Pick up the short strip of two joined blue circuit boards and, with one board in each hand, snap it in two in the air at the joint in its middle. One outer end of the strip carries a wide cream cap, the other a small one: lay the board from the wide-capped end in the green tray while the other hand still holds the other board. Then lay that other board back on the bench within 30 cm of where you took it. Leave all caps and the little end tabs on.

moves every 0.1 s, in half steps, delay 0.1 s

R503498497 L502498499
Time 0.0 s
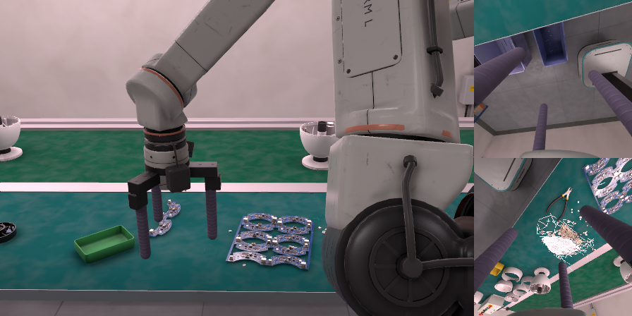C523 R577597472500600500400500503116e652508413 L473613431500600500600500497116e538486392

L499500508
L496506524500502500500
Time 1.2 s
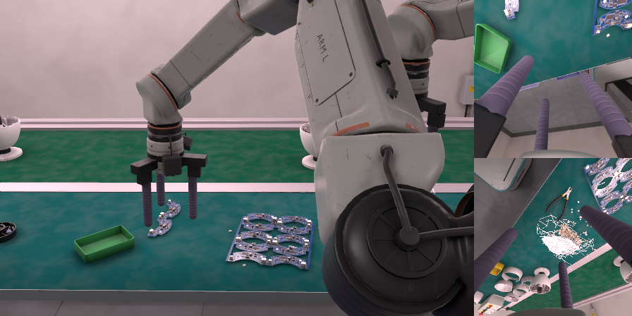C523 R577597472500600500400500503116e652508413 L465625472497600498599503487087e528508417

R500498497 L484526594503508503500
L483524589503508503500e468584542
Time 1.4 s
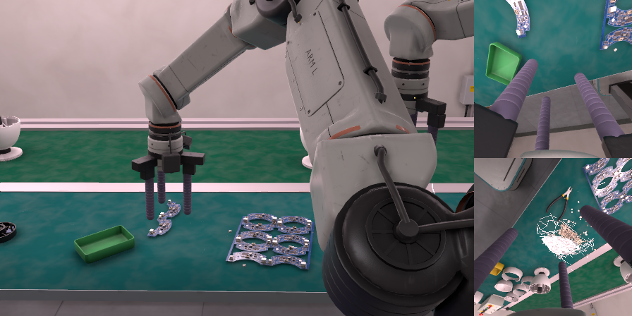C523 R577597472500600500400500503116e652508413 L462629486495600497599504484072e524515422

L484522581500506503485
L488524570500504503500
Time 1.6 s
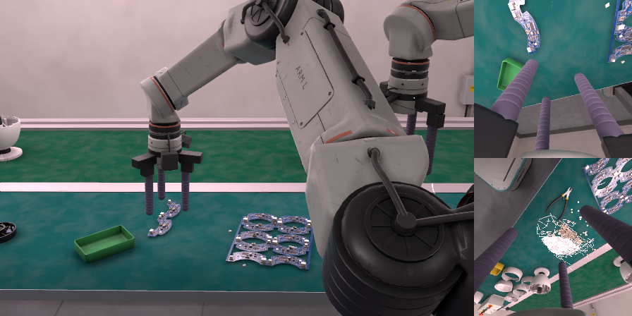C523 R577597472500600500400500503116e652508413 L460633495494600497598505481066e520524426

L490526563503504503484
L491530555503506503500
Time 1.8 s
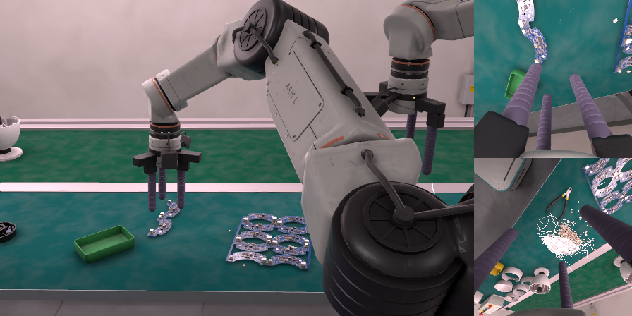C523 R577597472500600500400500503116e652508413 L458636503493600496598506479051e517533429

L491534546
L492534538501504502500
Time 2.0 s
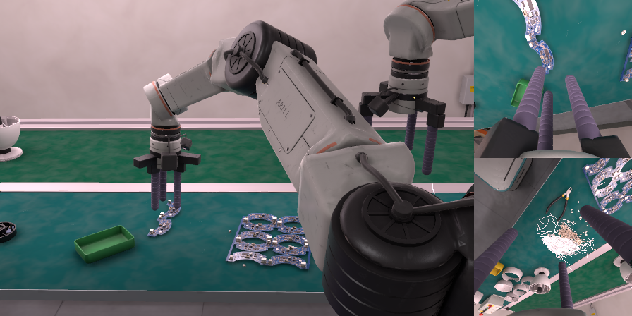C523 R577597472500600500400500503116e652508413 L458638508493600497597506478041e513541431

L496530529
L498524520
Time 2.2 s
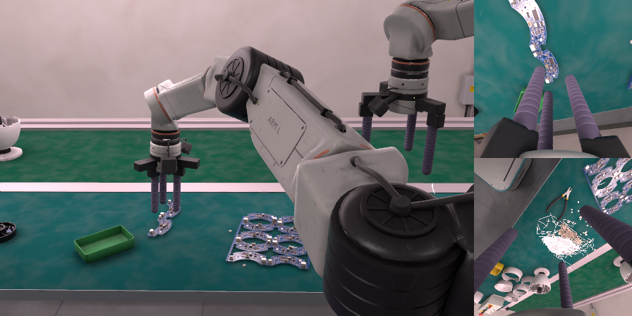C523 R577597472500600500400500503116e652508413 L456644513492600497597507476041e509550432

L500514510
L503506503503502500500
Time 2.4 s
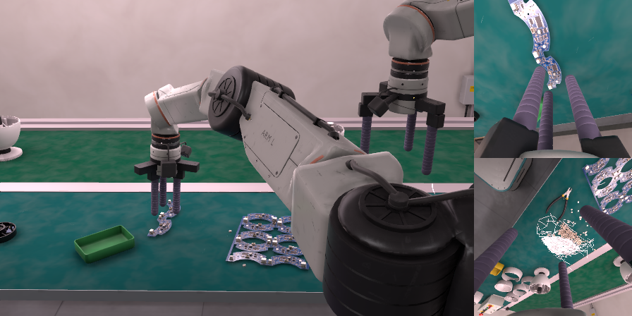C523 R577597472500600500400500503116e652508413 L456646515492600497597507476041e506557432

L502500499
hold
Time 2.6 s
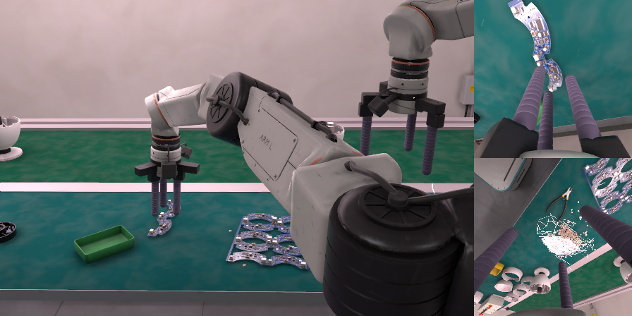C523 R577597472500600500400500503116e652508413 L456647516492600497597507475041e505559432

hold
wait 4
L505494493
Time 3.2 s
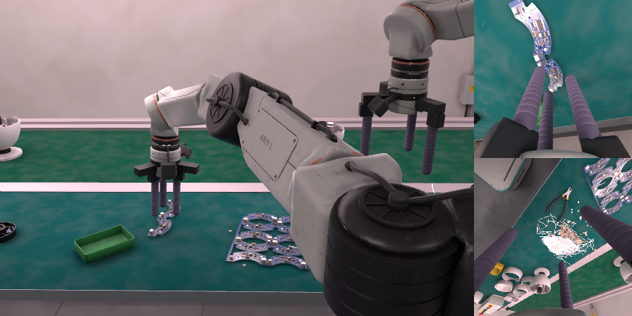C523 R577597472500600500400500503116e652508413 L456647516492600498597507475041e505559432

L507494489
hold
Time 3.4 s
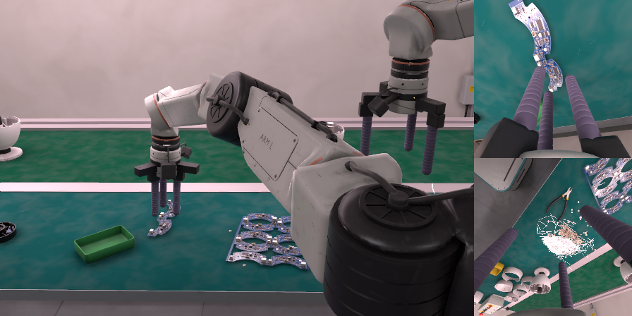C523 R577597472500600500400500503116e652508413 L456647516492600498597507475041e506559432

hold
hold
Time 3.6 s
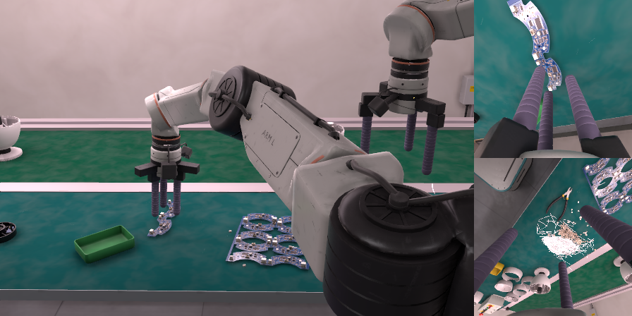C523 R577597472500600500400500503116e652508413 L456647515492600498597507475041e506557432

hold
L503506497
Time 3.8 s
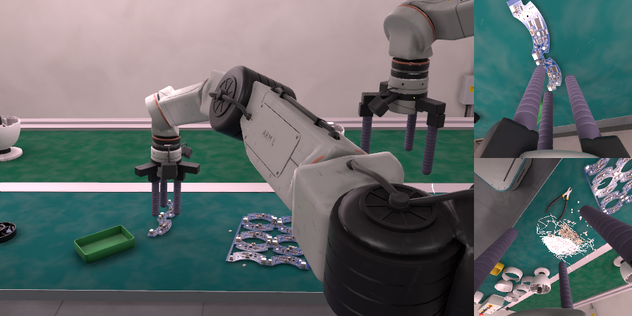C523 R577597472500600500400500503116e652508413 L456647516492600498597507475041e506557432

L505516496
L503522495
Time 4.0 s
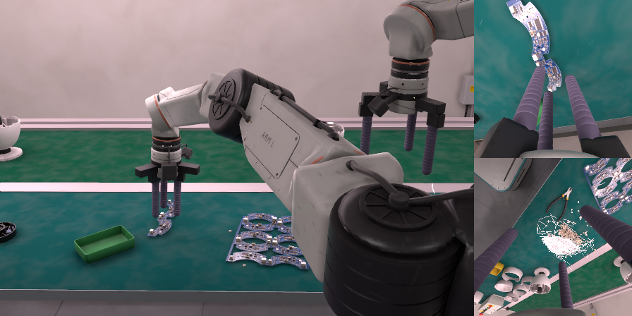C523 R577597472500600500400500503116e652508413 L456648516492600498597507475041e506558432

L502518496
L502510496
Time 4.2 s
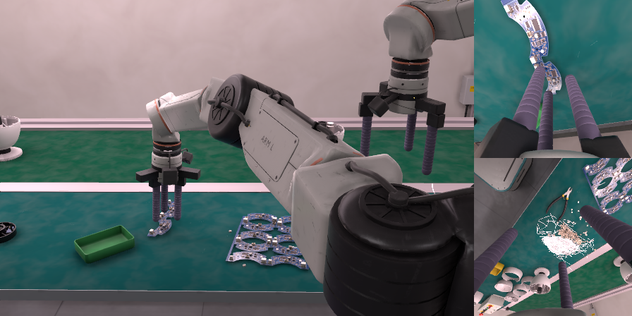C523 R577597472500600500400500503116e652508413 L456651516492600498597507475041e506560432

L503506495
hold
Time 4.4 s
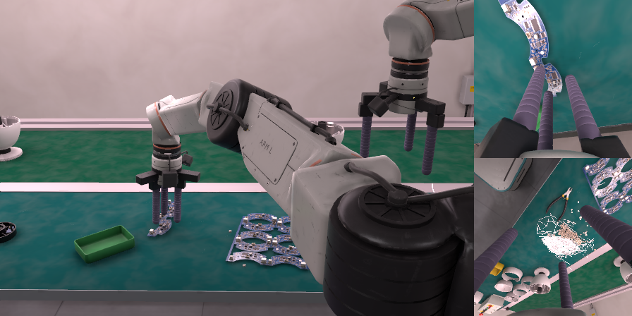C523 R577597472500600500400500503116e652508413 L456652516492600498597507475041e505562432

hold
hold
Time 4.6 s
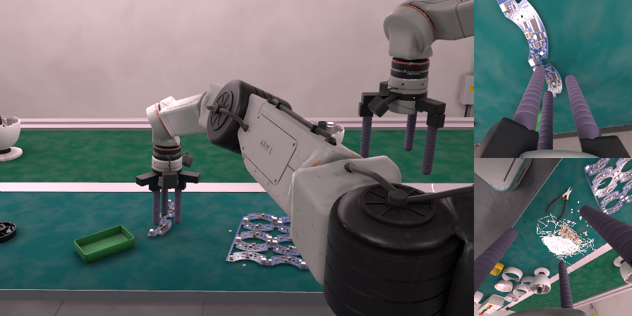C523 R577597472500600500400500503116e652508413 L456653516492600498597507475041e505562432

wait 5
L502498496498500501500
L500502497
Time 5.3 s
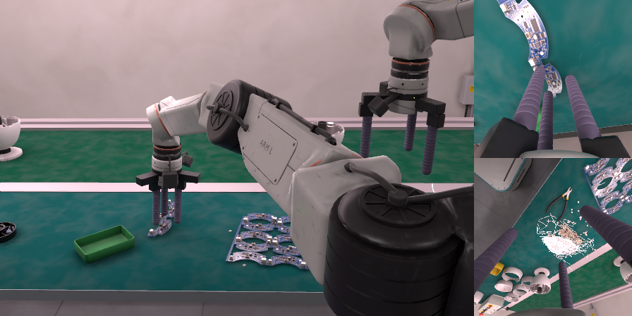C523 R577597472500600500400500503116e652508413 L456653516492600498597507475041e505562432

L500504497
L503504497
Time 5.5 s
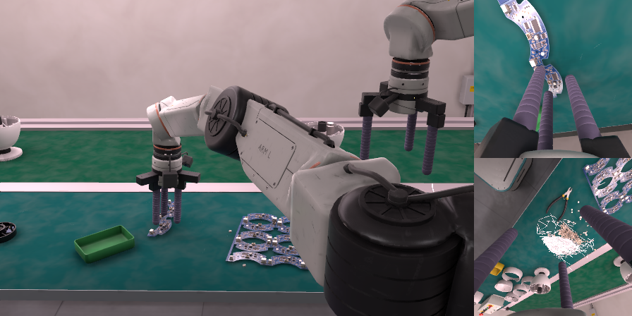C523 R577597472500600500400500503116e652508413 L456653516492600497597507475041e504566432

L503502495
L504502492
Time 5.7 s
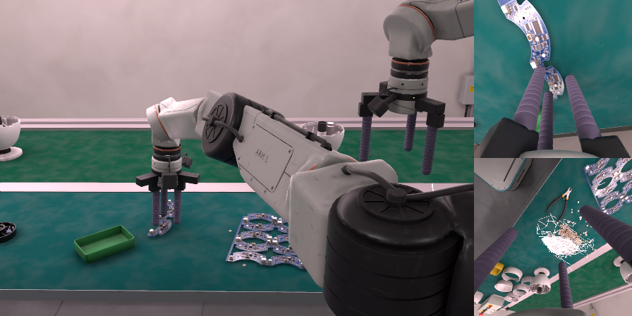C523 R577597472500600500400500503116e652508413 L456654517492600497597507475041e503568432

L504502492
L504502492
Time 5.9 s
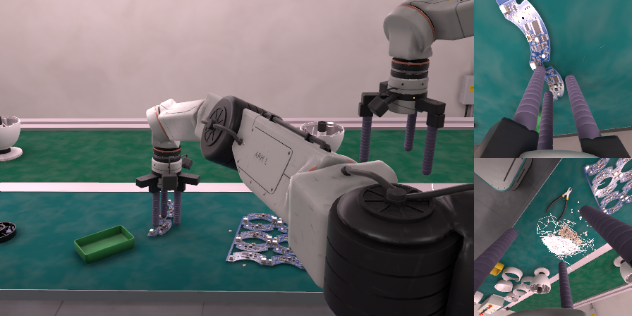C523 R577597472500600500400500503116e652508413 L456655517492600497597507475041e503568431

L504502492
L505502493
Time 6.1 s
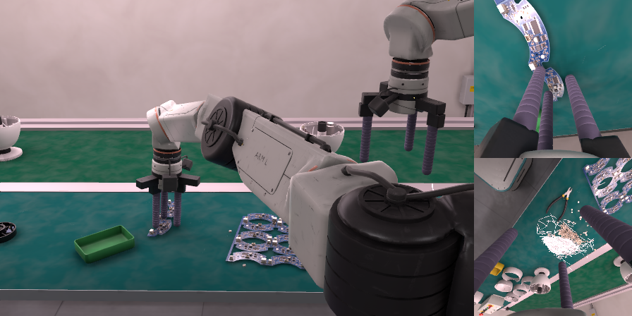C523 R577597472500600500400500503116e652508413 L456655517492600497597507475041e503569431

L503500495500498500486
hold
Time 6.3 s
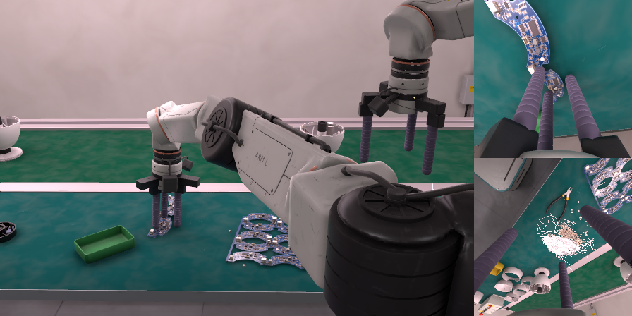C523 R577597472500600500400500503116e652508413 L456656517492600497597507475041e503569431

L502498493501500502500
hold
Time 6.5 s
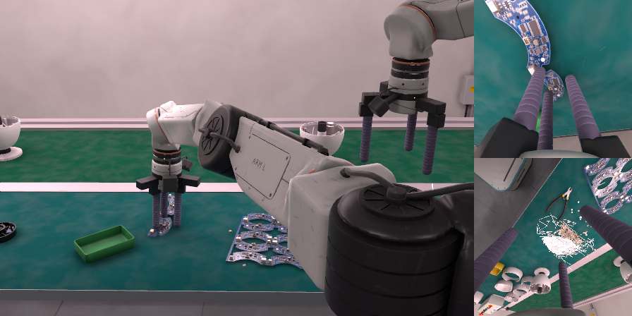C523 R577597472500600500400500503116e652508413 L456656517492600497597507476041e501572431

hold
hold
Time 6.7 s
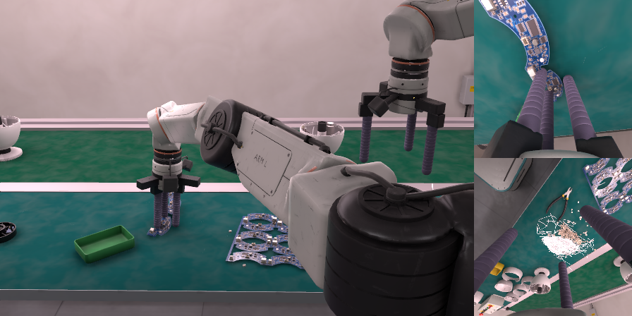C523 R577597472500600500400500503116e652508413 L456656517491600497597508476034e503570431

hold
L504498492502500499490
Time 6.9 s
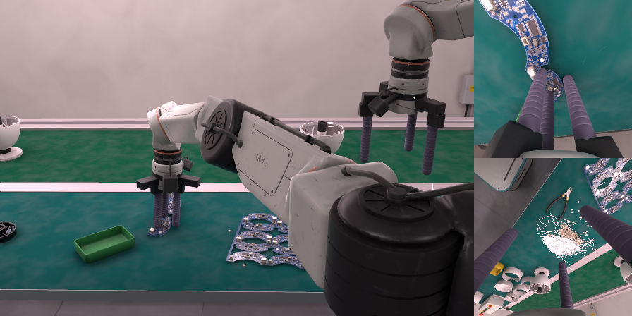C523 R577597472500600500400500503116e652508413 L456656517491600497597508476034e503570431

hold
hold
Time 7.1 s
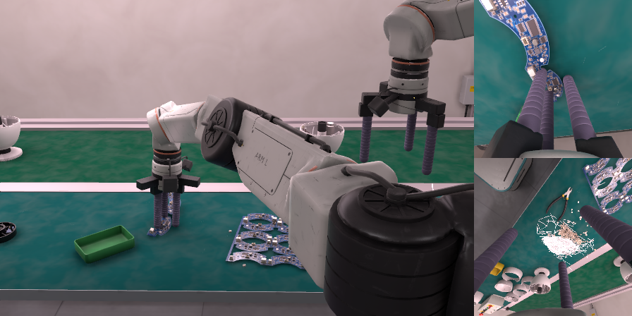C523 R577597472500600500400500503116e652508413 L456656517492600497597507476034e503569431

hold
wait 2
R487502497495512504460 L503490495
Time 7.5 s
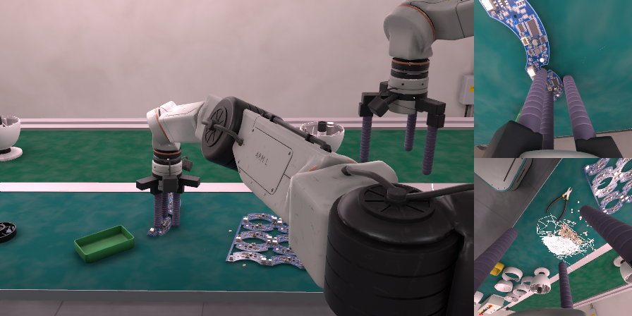C523 R577597472500600500400500503116e652508413 L456656517492600497597507476034e503569432

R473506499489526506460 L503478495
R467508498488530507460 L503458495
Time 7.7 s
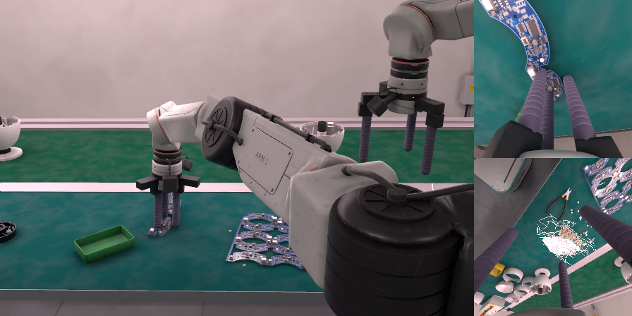C523 R576597472499600499400499506114e652508414 L456655517492600497597507476034e503569432

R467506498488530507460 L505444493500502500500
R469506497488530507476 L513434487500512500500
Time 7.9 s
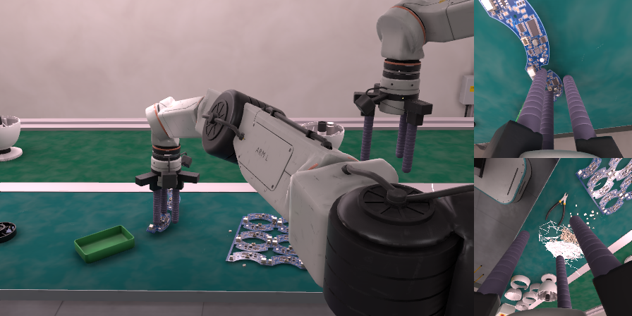C523 R573598472497600495401498515078e649511416 L456653517492600497597507476034e504564432

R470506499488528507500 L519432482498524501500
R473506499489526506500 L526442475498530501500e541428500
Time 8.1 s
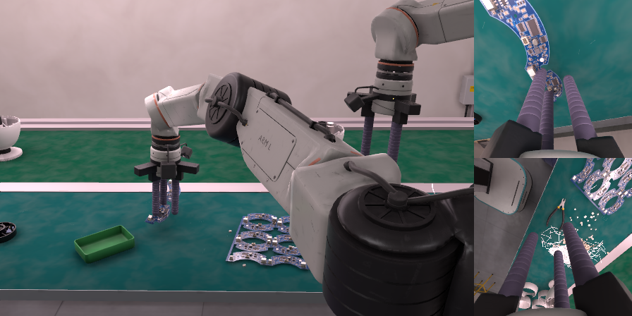C523 R568600472493599490405496529050e647514418 L456645516492600498596507472035e506556432

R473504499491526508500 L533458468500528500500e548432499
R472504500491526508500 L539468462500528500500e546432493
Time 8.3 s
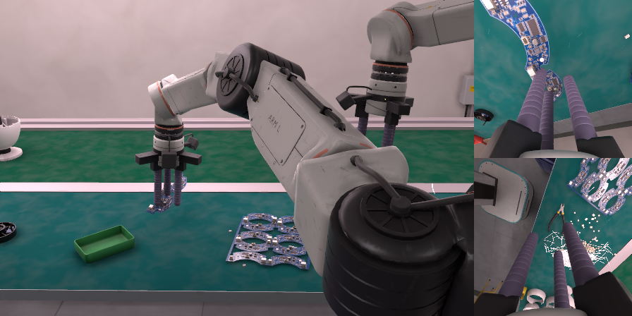C523 R565600472490598486408496539050e646516419 L459639514491600499592508461035e511546432

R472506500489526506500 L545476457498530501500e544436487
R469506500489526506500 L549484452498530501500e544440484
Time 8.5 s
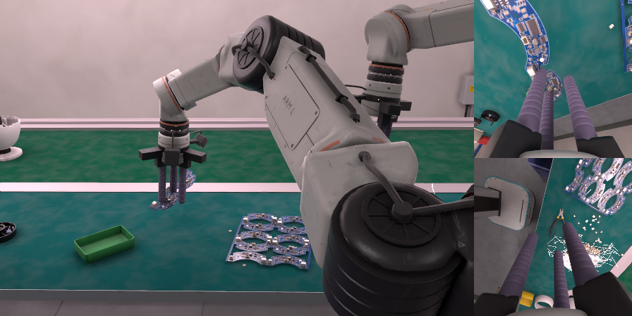C523 R561601473485598483413495548050e644518420 L463636510491600500587508452035e517537431

R466506500489528509500 L553488448499532498500e543444483
R466506500489530509500 L555488447499534498490
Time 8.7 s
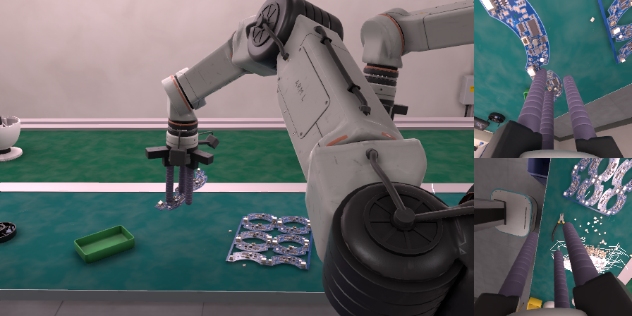C523 R558602473482596481418496557050e643521421 L468634505491600501581508442034e523529429

R466506500488532507500 L556490446497534500490
R466508500488532507500 L556490446497534500490
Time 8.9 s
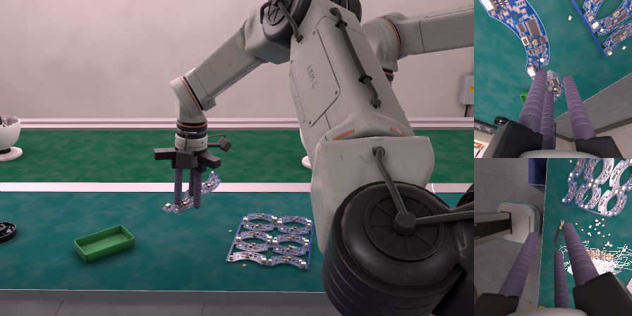C523 R554603473477595479425496566050e642523422 L474633500491600502573508432034e528522426

R466508500488532507500e488524507 L556490448500534500500
R466510500488532510500e489522509 L556490448500534500500
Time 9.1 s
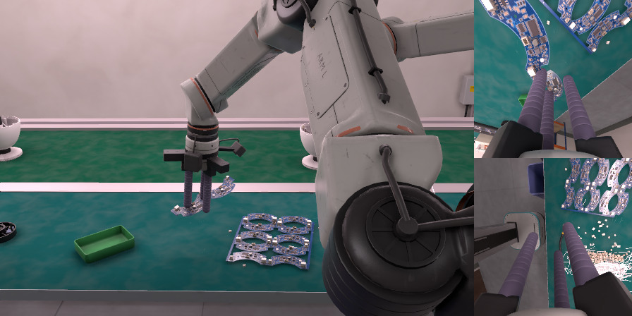C523 R550604473472593477434498575050e641526424 L480633494491600503563507423034e532516422

R467512498488530510500 L556490446499534498500
R469514497488530507500 L558490447499534498500
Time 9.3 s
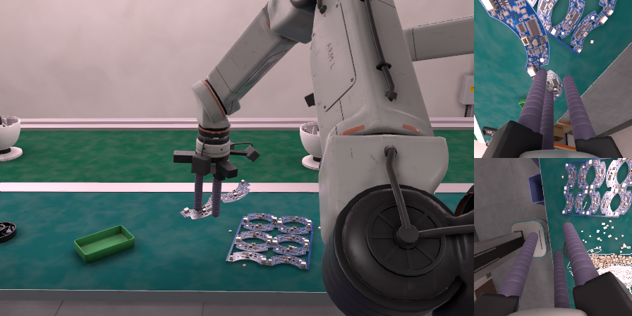C523 R546605474468592477441500581050e640527424 L484632490491600504555508417034e535510418

R471516496488532507500 L556490448499534498500
R472518495489532509500 L555490447500534500500
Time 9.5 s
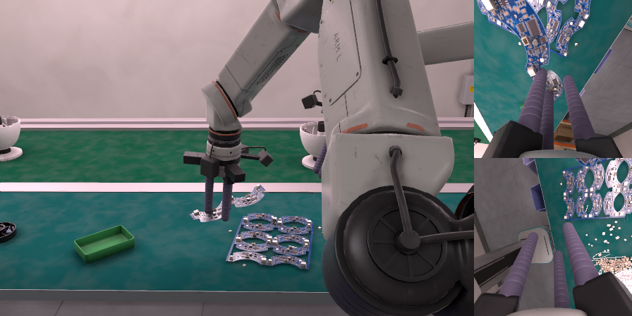C523 R542607474461589476454504589050e639529425 L492631483493600505540508409034e537505414

R475522495489532509500 L553490448500532500500e517472470
R479522494488530507500e518536516 L548492455499530498500
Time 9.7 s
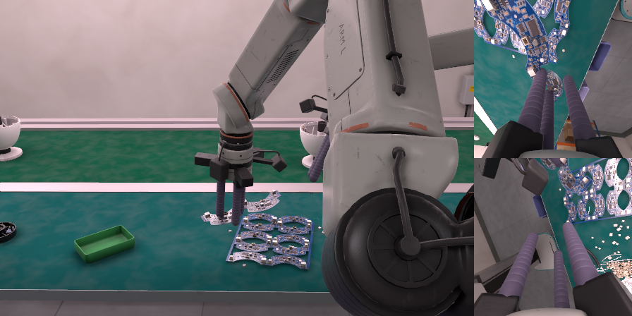C523 R538609473456587477465507593050e640531426 L498630477493600506528508404034e539500409

R482522494491522505500 L540494464497524500500
R482524494495512504500 L531496472499518498500
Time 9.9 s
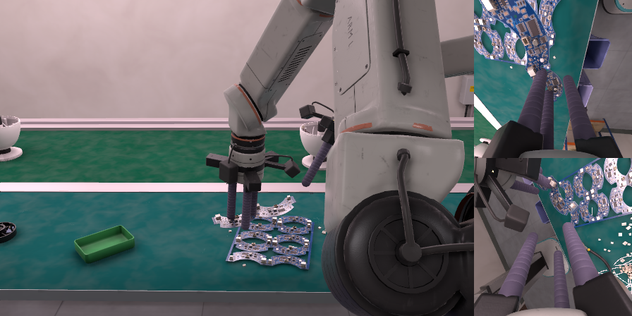C523 R536612473451584478476511596050e642534427 L503629472494600507517508402034e541496406

R486518493498506504500 L519496479500512500500
R494510492 L511496485500508500500
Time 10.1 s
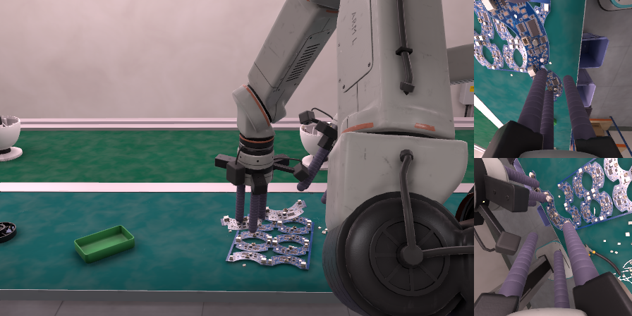C523 R534615472449583479480512597050e642536428 L507629469495600507509507401034e541495403

R499502496 L508494494
L505496496
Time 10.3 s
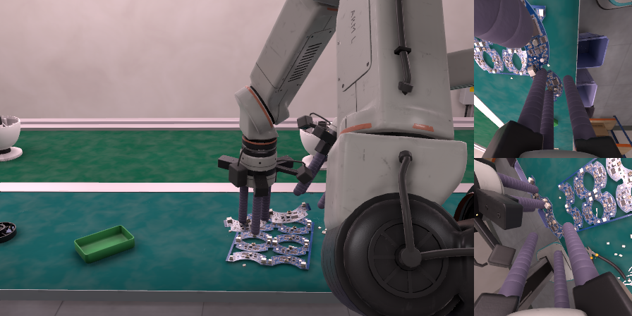C523 R533616472448583479481513597050e643537428 L508629468495600507506507400034e541494402

hold
hold
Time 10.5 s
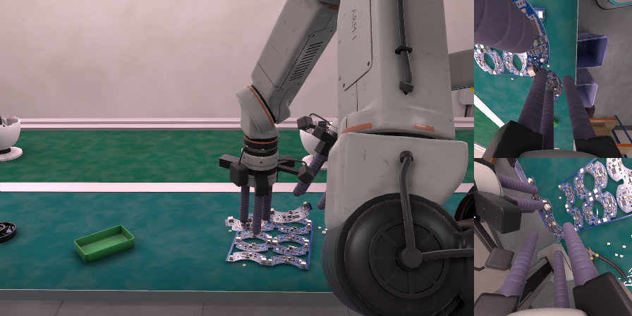C523 R532616472448583479481512597050e643537428 L508629468495600507506507400034e541493402

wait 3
R503496497 L500498500
R505496496
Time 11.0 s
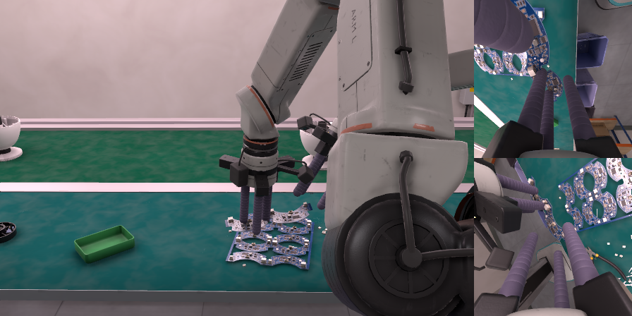C523 R532616472448583479481512597050e643537428 L508629468495600507506507400034e541493402

L500498500
R502496496
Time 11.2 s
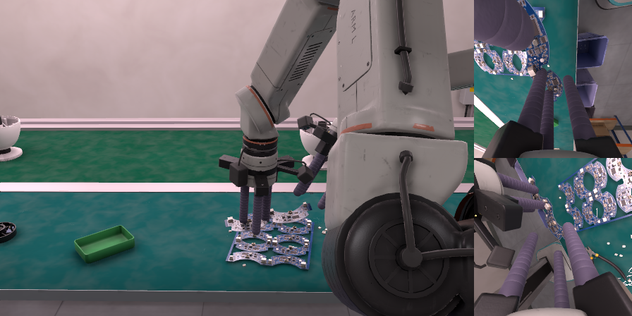C523 R533616472448583479481512597050e643537428 L508629468495600507506507400034e541494402

hold
hold
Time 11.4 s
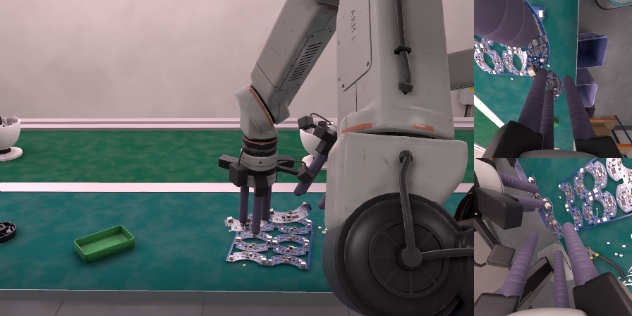C523 R533616472448583480481512597050e643537428 L508629468495600507506507400034e541494402

R493512495499500498500
R485526492
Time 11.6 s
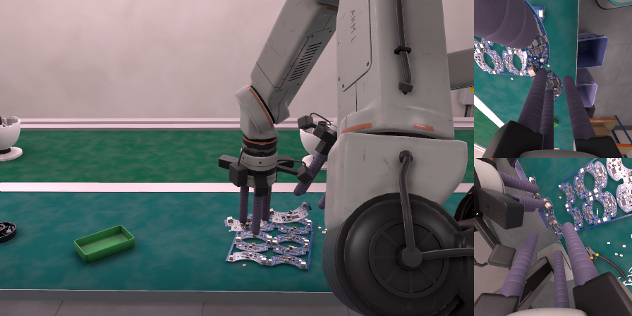C523 R533616471448583480481512597050e643537428 L508629468495600507506507400034e541494402

R484530490
R485526492
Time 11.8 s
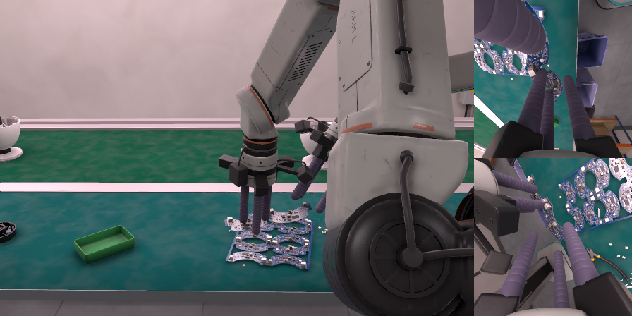C523 R531619471448583479481513597050e641539429 L508629468495600507506507400034e541494402

R489516493
R495510494
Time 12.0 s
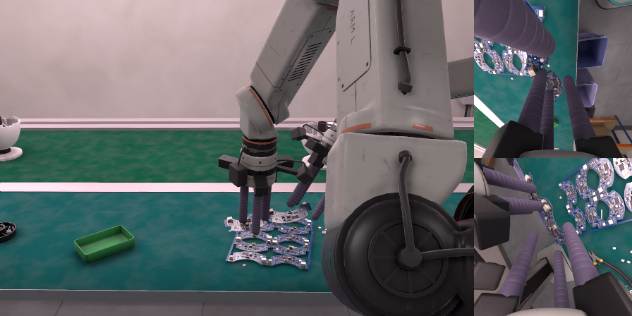C523 R529622470448583479481513597050e639541429 L508629468495600507506507400034e541494402

R499504496
hold
